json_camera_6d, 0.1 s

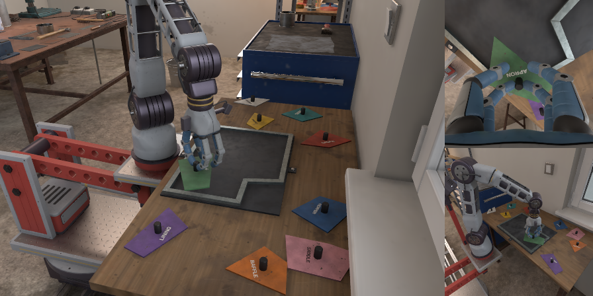R -50 32 891, 0 86 51, 64 39 -66, 29, tips 18 -23 147, 18 23 147, -18 14 145, -18 -14 145. Base. Camera 1352, 0 -86 -50
{"arm": {"position": [-0.050, 0.032, 0.891], "rotation": [0.769, -0.325, 0.551, 0.640, 0.391, -0.662], "gripper": 0.029, "thumb": [0.018, -0.023, 0.147], "index": [0.018, 0.023, 0.147], "middle": [-0.018, 0.014, 0.145], "ring": [-0.018, -0.014, 0.145]}, "base": [0.000, 0.000, 0.000]}

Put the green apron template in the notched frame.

{"arm": {"position": [-0.053, 0.023, 0.910], "rotation": [0.922, -0.198, 0.333, 0.387, 0.469, -0.794], "gripper": 0.029, "thumb": [0.018, -0.023, 0.147], "index": [0.018, 0.022, 0.147], "middle": [-0.018, 0.007, 0.142], "ring": [-0.018, -0.008, 0.143]}, "base": [0.000, 0.000, 0.000]}
